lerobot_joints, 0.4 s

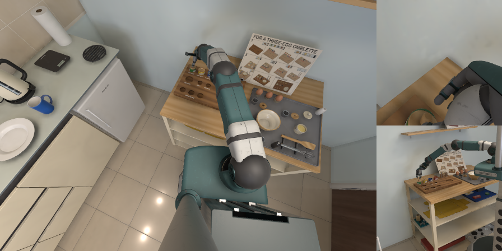R joints -14 79 44 19 24, 818 218 957, 2 26 -97, 100 -9 -1, 19, tips 15 23 124, 15 71 125, 7 43 74. Torso joints 800. Base. Camera -2 179 1727, 39 4 -92, 10 -100 0
{"j1.pos": -14.0, "j2.pos": 78.7, "j3.pos": 43.5, "j4.pos": 18.6, "j5.pos": 24.1, "grip.pos": 20, "thumb_x.pos": 15.1, "thumb_y.pos": 23.0, "thumb_z.pos": 124.3, "index_x.pos": 15.3, "index_y.pos": 70.7, "index_z.pos": 125.5, "middle_x.pos": 6.5, "middle_y.pos": 43.2, "middle_z.pos": 74.4, "t1.pos": 799.6, "forward.pos": 0.0, "left.pos": 0.0, "turn_left.pos": 0.0}

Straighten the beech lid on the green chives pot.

{"j1.pos": -14.1, "j2.pos": 81.7, "j3.pos": 40.7, "j4.pos": 18.2, "j5.pos": 24.2, "grip.pos": 20, "thumb_x.pos": 15.1, "thumb_y.pos": 22.6, "thumb_z.pos": 124.3, "index_x.pos": 15.2, "index_y.pos": 70.5, "index_z.pos": 125.4, "middle_x.pos": 6.5, "middle_y.pos": 43.3, "middle_z.pos": 74.6, "t1.pos": 799.7, "forward.pos": 0.0, "left.pos": 0.0, "turn_left.pos": 0.0}
